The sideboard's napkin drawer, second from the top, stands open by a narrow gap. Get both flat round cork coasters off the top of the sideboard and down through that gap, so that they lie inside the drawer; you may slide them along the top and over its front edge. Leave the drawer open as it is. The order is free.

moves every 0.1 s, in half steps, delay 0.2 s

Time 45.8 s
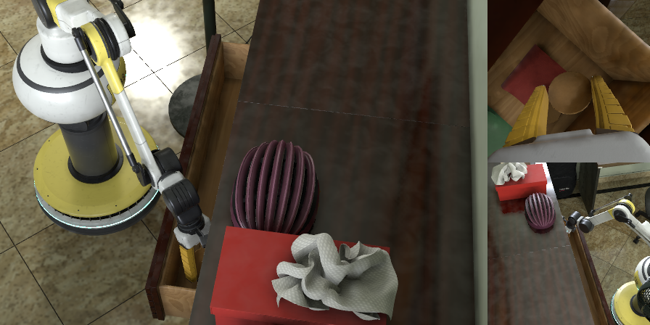C554 R471941475521595478427500431088e415808555

R502546500502500504500
R500530500
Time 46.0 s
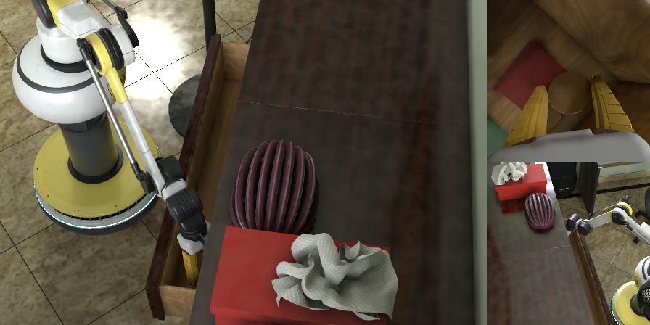C554 R472948475520596480427500431088e416815553

R502520500502500502510
R500510500
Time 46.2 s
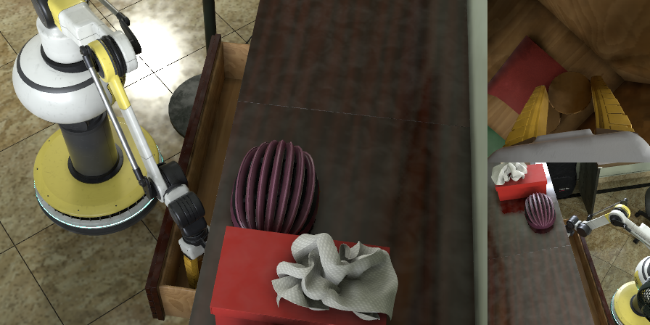C554 R472952475518596481428500431088e417819552

hold
hold
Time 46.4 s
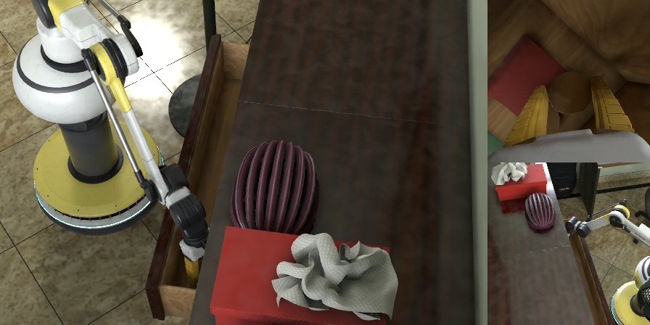C554 R472954475518596481428500431088e418822552

hold
hold
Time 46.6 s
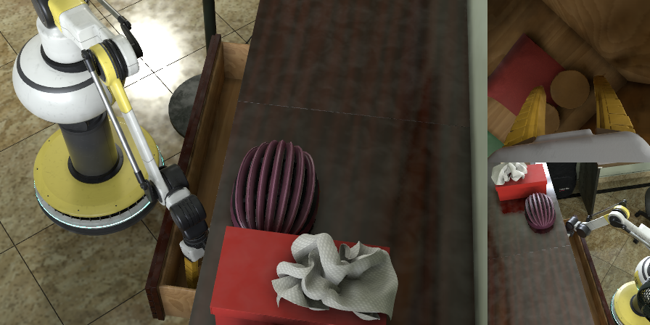C554 R472954475518597481428500431096e418822552

hold
hold
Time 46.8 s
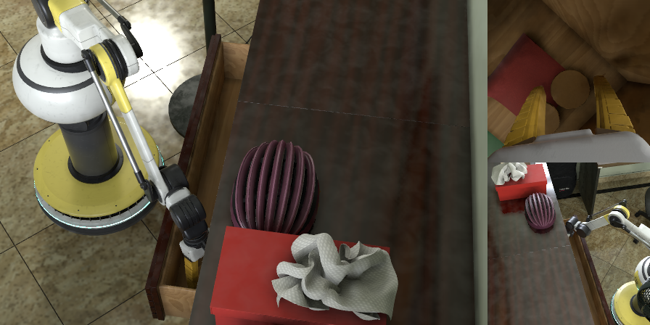C554 R472954475518597481428500431096e418822552

R500482500498500498500
R498460500
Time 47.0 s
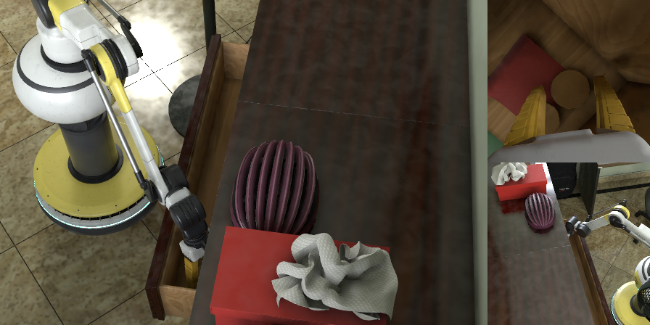C554 R472954475518597481428500431096e418822552

R494434501496500496500
R494418499493500495500
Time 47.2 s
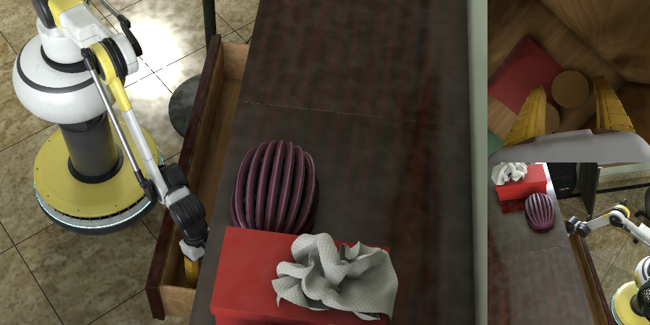C554 R472952475519596481428500431096e418821552

R490410501493502495500
R488408501495502494500
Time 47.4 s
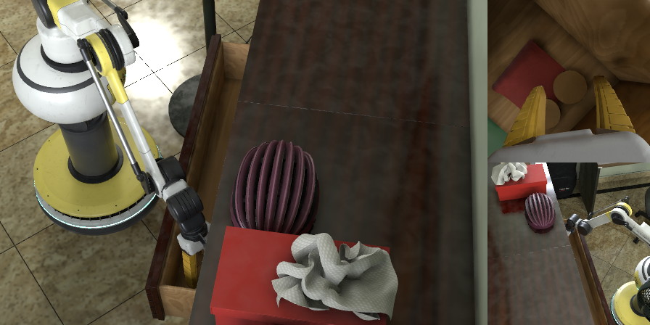C554 R471944475520596479428500431096e416815553

R484404502495502494500
R480396502493502495500
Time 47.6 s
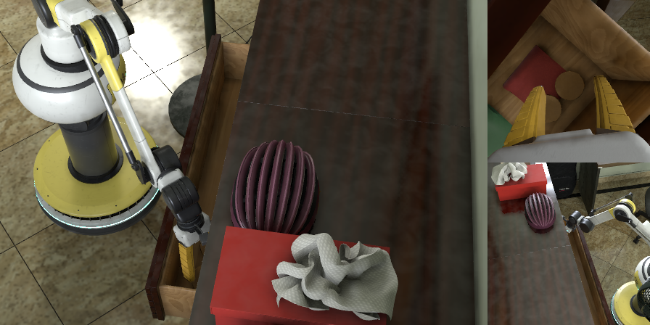C554 R470937475521595477427500431096e414807555

R476390504493502495500
R474392505493504495500
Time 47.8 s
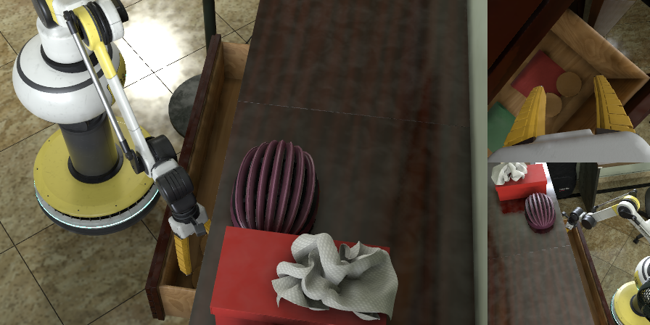C554 R469927475523594476427500432096e412799558

R472392503493504493500
R474390503491504491500
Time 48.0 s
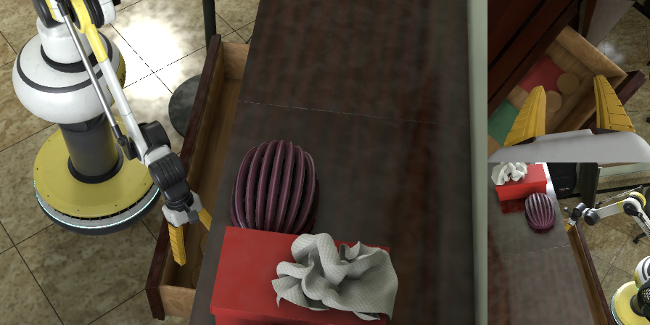C554 R466913476524593473426500433096e408790562

R476390502489502491500
R478388502487502491500
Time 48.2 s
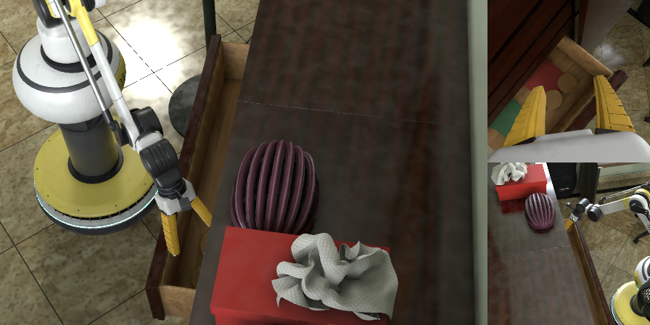C554 R463902476526592470425500434096e404781567

R478390502487504489500
R478390500487504489515
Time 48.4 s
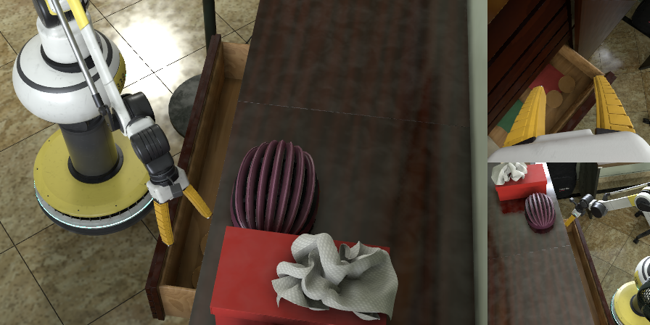C554 R460890477529590467425500434096e399774573

R478386502487502487500
R480392502487502487500
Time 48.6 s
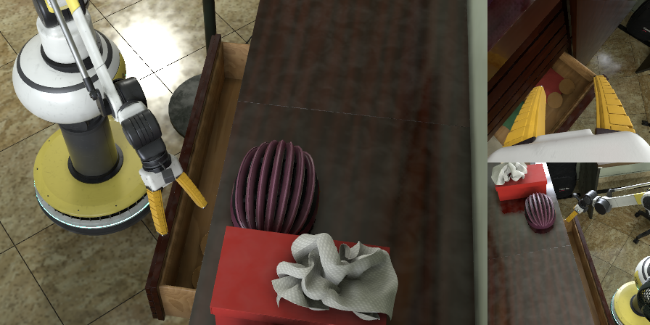C554 R458879477532587462424500436096e395768579

R484412500487502489500
R488434499489502493500
